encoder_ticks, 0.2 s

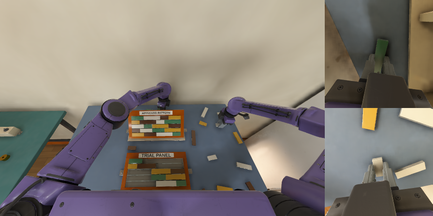R joints 115 59 34 95 -60 -65 -41, 492 -391 24, 0 0 -100, 99 -11 0, 22. L joints 87 -9 56 35 -39 -82 -47, 611 -6 24, 0 0 -100, -94 35 0, 22. Torso joints 816. Base. Head 0 52. Camera 127 -1 666, 62 0 -79, 0 -100 0
3354,2723,2437,3127,1361,1307,1587,22,3040,1947,2682,2451,1600,1119,1509,22,816,0,0,2048,2048,2636

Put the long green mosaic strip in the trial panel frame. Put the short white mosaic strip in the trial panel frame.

3422,2741,2419,3198,1357,1267,1642,13,3108,2009,2679,2558,1613,1120,1554,14,816,0,0,2048,2048,2636
